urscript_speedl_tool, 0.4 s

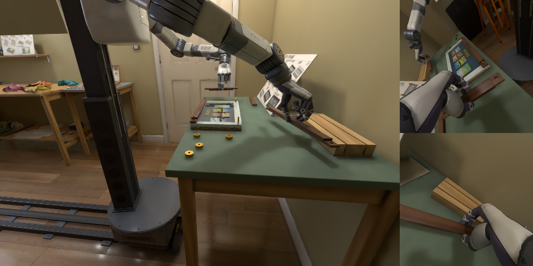R 316 213 595, 0 100 0, 99 0 -16, 20, tips 10 33 123, 25 64 126, 7 71 123, -10 40 60, -21 39 54. L 124 185 1112, 1 100 1, 16 -1 99, 21, tips 15 -29 124, 24 -65 126, 6 -65 125, -11 -43 56, -22 -42 51. Base. Camera 1078, -1 40 92, 100 3 0

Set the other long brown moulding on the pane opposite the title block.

speedl(in_tool([0.113, -0.106, -0.090, 0.00, 0.00, 0.00]), a=5) # right
rq_move(240) # right
set_thumb([-0.002, -0.032, 0.023]) # right
set_index([0.005, 0.019, 0.012]) # right
set_middle([0.000, 0.021, 0.006]) # right
set_ring([0.000, 0.003, -0.006]) # right
set_little([-0.002, 0.004, -0.005]) # right
speedl(in_tool([0.000, 0.000, 0.000, 0.00, 0.00, 0.00]), a=5) # left
rq_move(240) # left
set_thumb([0.000, 0.000, 0.000]) # left
set_index([0.000, 0.000, 0.000]) # left
set_middle([0.000, 0.000, 0.000]) # left
set_ring([0.000, 0.000, 0.000]) # left
set_little([0.000, 0.000, 0.000]) # left
set_base([0.000, 0.000, 0.000])
